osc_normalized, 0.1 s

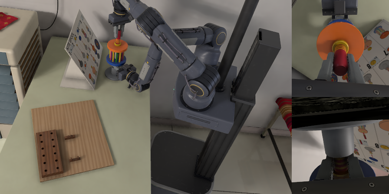R 545 -65 75, 86 -51 1, 51 86 0, 22. L 539 -63 270, 0 0 -100, 60 80 0, 22. Base. Camera 154 1208 1100, 10 -72 -69, -95 -27 14

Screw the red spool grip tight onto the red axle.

[0.000, 0.000, 0.000, 0.000, 0.000, 0.000, 1.00, 0.000, 0.000, 0.000, 0.000, 0.000, 0.000, 0.33, 0.000, 0.000, 0.000]
